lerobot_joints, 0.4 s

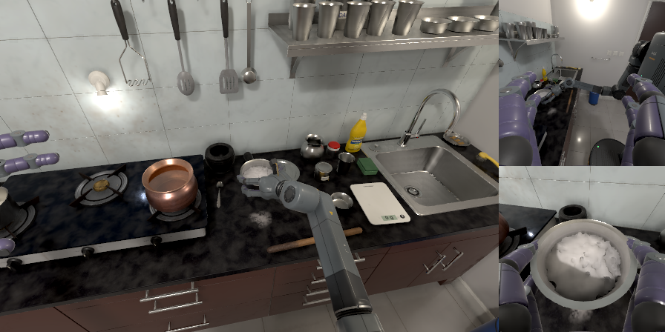R joints 5 3 5 91 -148 40 -124, 781 -170 184, 85 24 -47, 28 -96 0, 130, tips 22 -73 175, 22 76 175, -22 68 176, -22 -63 176. L joints -5 38 30 116 -51 94 -144, 423 252 585, 9 -99 -11, -99 -10 4, 151, tips 22 88 176, 22 -88 176, -22 -88 176, -22 88 176. Torso joints 817. Camera 133 -15 826, 74 -13 -66, -18 -98 0
{"right_j1.pos": 5.0, "right_j2.pos": 2.5, "right_j3.pos": 5.4, "right_j4.pos": 91.4, "right_j5.pos": -148.2, "right_j6.pos": 40.5, "right_j7.pos": -123.8, "right_grip.pos": 86, "right_thumb_x.pos": 22.2, "right_thumb_y.pos": -72.8, "right_thumb_z.pos": 175.2, "right_index_x.pos": 22.1, "right_index_y.pos": 76.1, "right_index_z.pos": 175.4, "right_middle_x.pos": -22.1, "right_middle_y.pos": 67.8, "right_middle_z.pos": 175.8, "right_ring_x.pos": -22.1, "right_ring_y.pos": -63.1, "right_ring_z.pos": 176.0, "left_j1.pos": -4.8, "left_j2.pos": 38.5, "left_j3.pos": 30.4, "left_j4.pos": 116.3, "left_j5.pos": -50.8, "left_j6.pos": 93.7, "left_j7.pos": -143.9, "left_grip.pos": 100, "left_thumb_x.pos": 22.1, "left_thumb_y.pos": 87.6, "left_thumb_z.pos": 175.9, "left_index_x.pos": 22.1, "left_index_y.pos": -87.7, "left_index_z.pos": 175.8, "left_middle_x.pos": -22.1, "left_middle_y.pos": -87.7, "left_middle_z.pos": 175.8, "left_ring_x.pos": -22.1, "left_ring_y.pos": 87.7, "left_ring_z.pos": 175.8, "t1.pos": 816.7}

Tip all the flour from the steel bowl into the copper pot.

{"right_j1.pos": 8.1, "right_j2.pos": 2.9, "right_j3.pos": 4.5, "right_j4.pos": 100.8, "right_j5.pos": -148.8, "right_j6.pos": 53.7, "right_j7.pos": -120.7, "right_grip.pos": 76, "right_thumb_x.pos": 22.2, "right_thumb_y.pos": -44.2, "right_thumb_z.pos": 176.9, "right_index_x.pos": 22.1, "right_index_y.pos": 35.1, "right_index_z.pos": 178.4, "right_middle_x.pos": -22.1, "right_middle_y.pos": 22.8, "right_middle_z.pos": 171.8, "right_ring_x.pos": -22.1, "right_ring_y.pos": -21.4, "right_ring_z.pos": 171.2, "left_j1.pos": -4.9, "left_j2.pos": 38.4, "left_j3.pos": 30.5, "left_j4.pos": 116.3, "left_j5.pos": -50.9, "left_j6.pos": 93.7, "left_j7.pos": -143.9, "left_grip.pos": 100, "left_thumb_x.pos": 22.1, "left_thumb_y.pos": 87.6, "left_thumb_z.pos": 175.9, "left_index_x.pos": 22.1, "left_index_y.pos": -87.7, "left_index_z.pos": 175.8, "left_middle_x.pos": -22.1, "left_middle_y.pos": -87.7, "left_middle_z.pos": 175.8, "left_ring_x.pos": -22.1, "left_ring_y.pos": 87.7, "left_ring_z.pos": 175.8, "t1.pos": 816.9}
